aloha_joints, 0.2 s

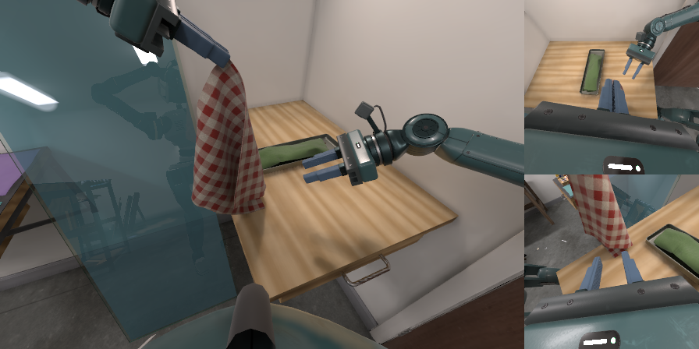R joints 79 65 -83 111 132 -44 -59, 449 -118 958, 13 87 -48, 99 -13 3, 36. L joints 131 48 -98 109 123 -49 -19, 446 47 1183, 37 -71 -60, -93 -27 -25, 2. Torso joints 316. Base. Head -2 42. Camera 113 -3 1251, 74 -3 -67, -4 -100 0
[2.288, 0.829, -1.719, 1.896, 2.153, -0.858, -0.323, 0.02, 1.384, 1.129, -1.451, 1.936, 2.303, -0.761, -1.029, 0.33, 0.316, 0.000, 0.000, 0.000, -0.037, 0.731]

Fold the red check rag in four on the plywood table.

[2.337, 0.805, -1.715, 1.829, 2.217, -0.902, -0.295, 0.03, 1.320, 1.141, -1.409, 1.949, 2.402, -0.716, -1.098, 0.33, 0.316, 0.000, 0.000, 0.000, -0.037, 0.731]
